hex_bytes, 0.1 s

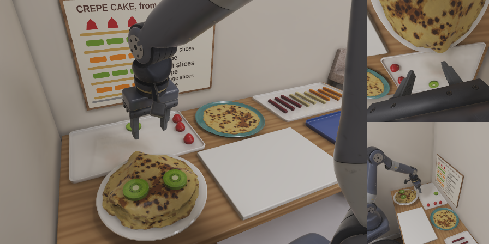R -83 320 477, -13 97 21, -86 0 -51, 62. Base. Camera 437, 0 53 85, 100 1 0

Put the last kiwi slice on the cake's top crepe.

6EF7F287781180582F6EC800800800
